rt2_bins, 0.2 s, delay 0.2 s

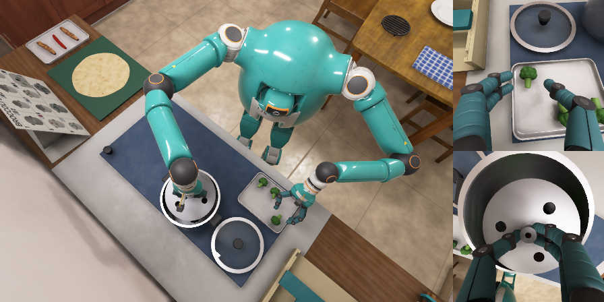R 573 -182 191, 2 -2 -100, 16 -99 2, 15, tips 0 -18 145, 12 14 146, -12 14 145. L 498 159 82, 57 -28 -77, -47 -88 -2, 50, tips 0 34 146, 12 -33 147, -12 -33 146. Base. Camera 731 -32 1028, -39 -10 -92, -33 94 4

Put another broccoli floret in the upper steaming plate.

0 130 129 125 135 114 131 254 128 128 128 128 128 128 128 128 128 128 128 128 128 128 128 152 128 128 128 128 128 128 128 128 128 128 128 128
